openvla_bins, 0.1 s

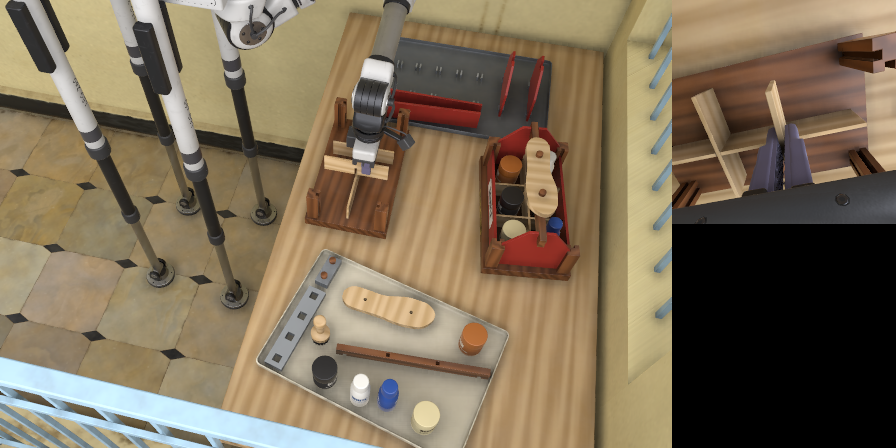R 69 -127 1453, 0 53 85, -22 83 -51, 4. Base. Camera 1279, 0 -52 -85

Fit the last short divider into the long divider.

128 128 129 128 128 128 0 128 128 128
